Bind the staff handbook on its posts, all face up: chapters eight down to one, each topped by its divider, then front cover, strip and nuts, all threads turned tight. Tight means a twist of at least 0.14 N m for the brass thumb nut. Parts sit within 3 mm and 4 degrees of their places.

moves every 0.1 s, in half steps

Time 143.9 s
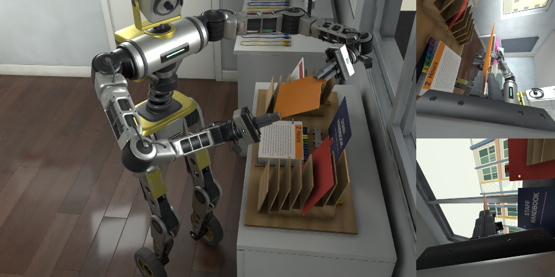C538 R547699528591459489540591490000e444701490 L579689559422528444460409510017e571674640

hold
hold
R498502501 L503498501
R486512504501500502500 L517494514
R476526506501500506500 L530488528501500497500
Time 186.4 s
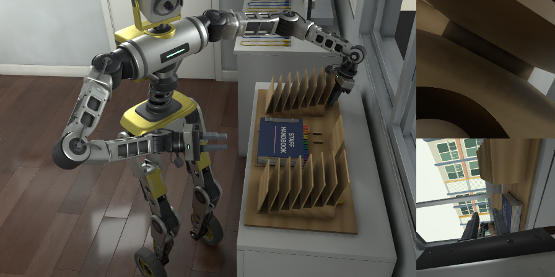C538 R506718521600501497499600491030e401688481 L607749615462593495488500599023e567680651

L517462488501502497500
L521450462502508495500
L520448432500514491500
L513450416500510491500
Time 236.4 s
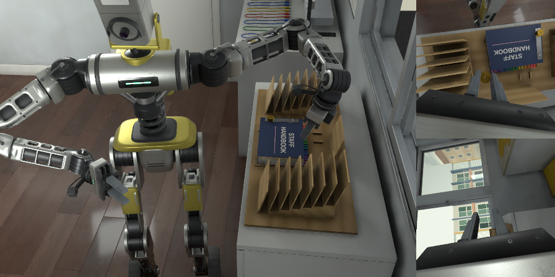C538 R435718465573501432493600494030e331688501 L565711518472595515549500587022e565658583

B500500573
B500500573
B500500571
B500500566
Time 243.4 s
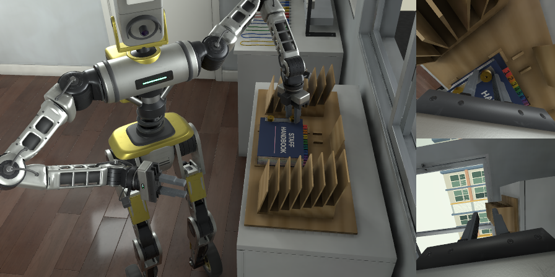C538 R476718471595501469496600492030e363688462 L566739575505600503565499424031e541644630

L500502500493398505500
L499502498493406503500
L500500500495440502500e494504507
L500500500498480501469
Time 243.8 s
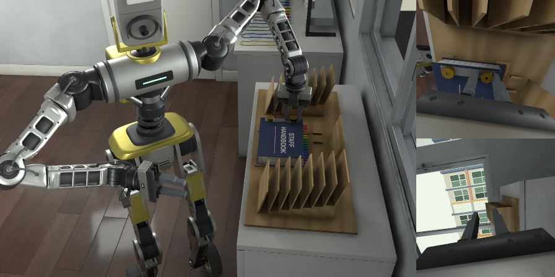C538 R476718471595501469496600492030e363688462 L566739575500600500598500478031e540645630

L500500500500498500500
hold
hold
L496500502501508502500
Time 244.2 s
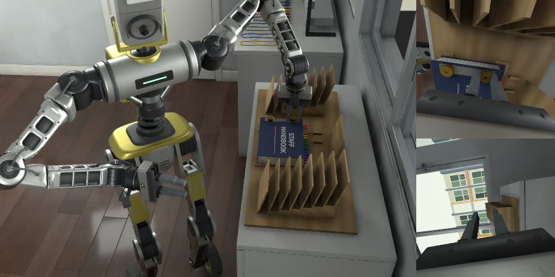C538 R476718471595501469496600492030e363688462 L567739575501600500598499480022e540645630

L496500502501544502500
L496500502500582500500
L496500502501600502500e500502500
L496500502501604502500
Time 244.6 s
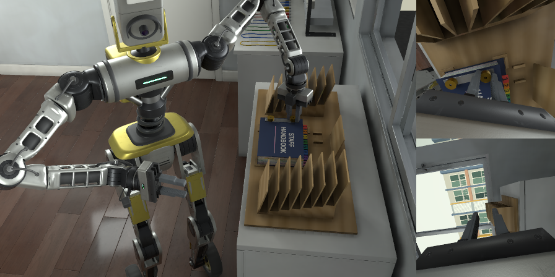C538 R476718471595501469496600492030e363688462 L567739575500600500575500434022e540645630

L496500502500604500500
L496500502500604500500
L498500501501604502500e501504502
L498500501502604499500
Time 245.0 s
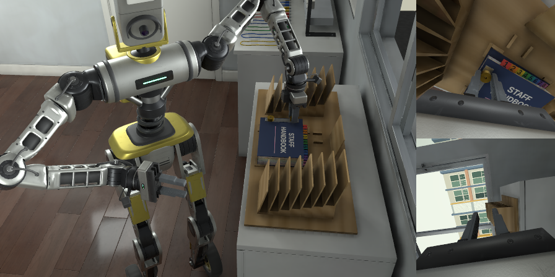C538 R476718471595501469496600492030e363688462 L567739575500600500507500400022e540644630

L498500501500604500500
L497500499500602500500
L497500499500602500500e500502500
L497500499500602500500
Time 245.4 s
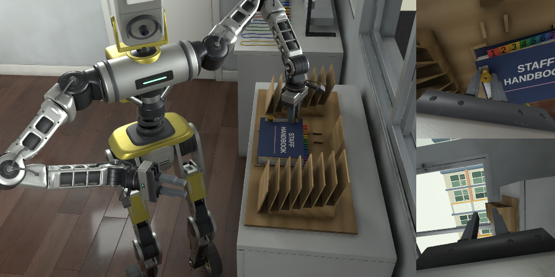C538 R476718471595501469496600492030e363688462 L567739576500600500434500424022e540644630

L497500499500602500500
L497500499500602500500e500502500
L497500499500602500500
L496500500500602500500
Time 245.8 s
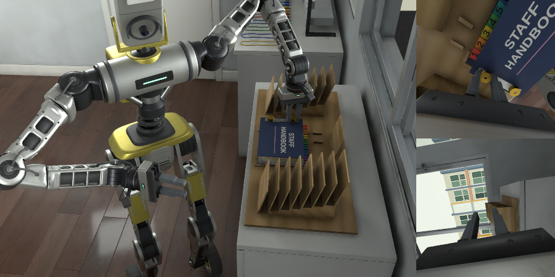C538 R476718471595501469496600492030e363689462 L567739576500600500400500492022e540644630

L496500500500604500500
L496500500500604500500e499500503
L496500500500602500500
L496500500500602500500
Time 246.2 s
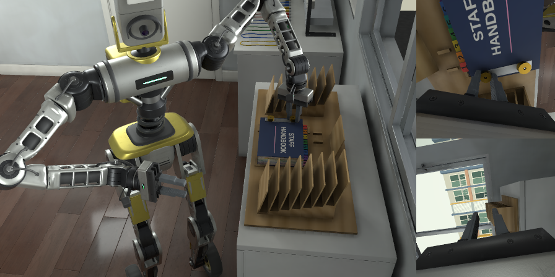C538 R476718471595501469496600492030e363688462 L567739576500600500424500565022e541644630

L496500500500602500500e500502500
L496500500500602500500
L496500500500602500500
L496500500500602500500e500500500
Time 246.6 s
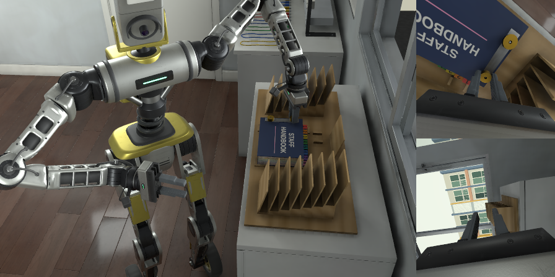C538 R476718471595501469496600492030e363688462 L567739575500600500492500600022e541644630

L496500500500602500500
L496500500500602500500
L496498500500602500500e498502501
L496498500500596500500
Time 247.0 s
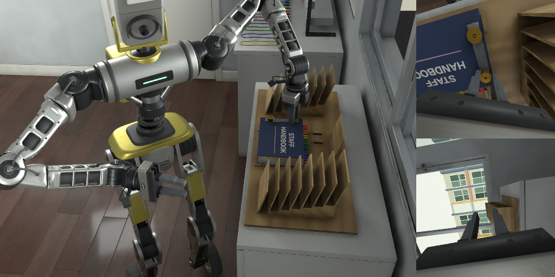C538 R476718471595501469496600492030e363688462 L567739575500600500564500577022e541644630

L496498502500560500500
L496498502500520500510
L496498502500502500509
hold
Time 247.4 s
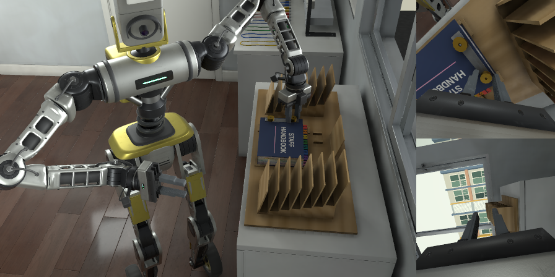C538 R476718471595501469497600492030e363688462 L566739576500600500582500557031e540644630

hold
hold
hold
L500500500500454500500
L500500500500408500500
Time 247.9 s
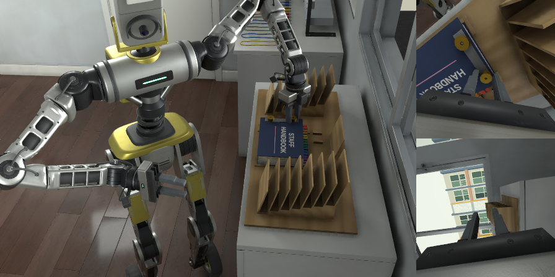C538 R476718471595501469496600492030e363688462 L566739576500600500573500569031e540643630

L499500498500394500500e501506502
L500500500500394500500
L500502500500394500500
L500500500500392500500
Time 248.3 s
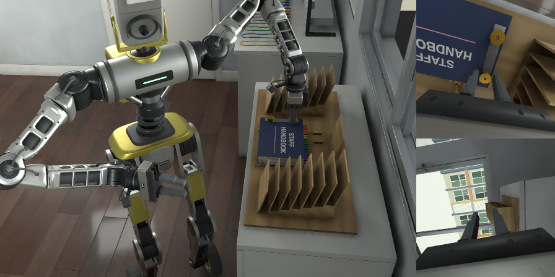C538 R476718471595501469496600492030e363688462 L566739576500600500500500600031e541644630

L500500500500392500500e499504503
L500500500500392500500
L500500500500394500500
L500500500500394500500
